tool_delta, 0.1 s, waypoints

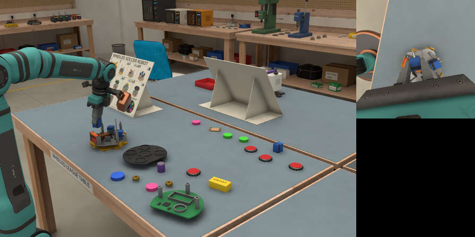R -367 559 1556, -23 97 8, 34 1 94, 25. Base. Camera 670, -1 34 94, 100 4 0

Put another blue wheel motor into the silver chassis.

R504509523499501502475 B500501500
